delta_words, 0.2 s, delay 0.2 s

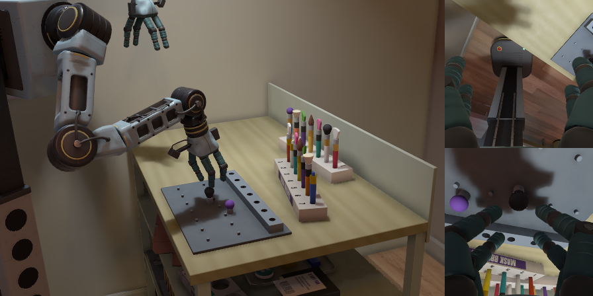R -53 530 1220, 20 97 13, -54 1 84, 35, tips 18 -26 131, 19 26 131, -19 26 131, -19 -26 131. L -239 220 1524, 0 100 0, 78 0 -62, 112, tips 19 66 131, 19 -66 131, -19 -66 131, -19 66 131. Base. Camera 610, -2 35 94, 100 5 0

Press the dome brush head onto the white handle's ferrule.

R right 5 down 27 away 3 tipaway 0t500500500i500500500m500500500r500500500 L tipaway 0 B500500500
